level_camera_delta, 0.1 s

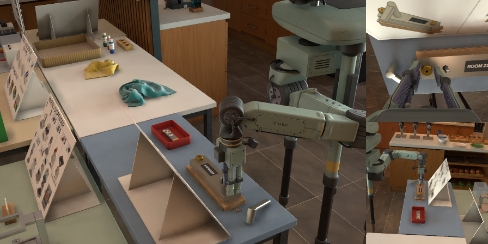R 112 753 996, 0 100 0, -38 0 92, 33. Base. Camera 1621, -2 47 88, 100 4 0

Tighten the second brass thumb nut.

R500500500500481500500
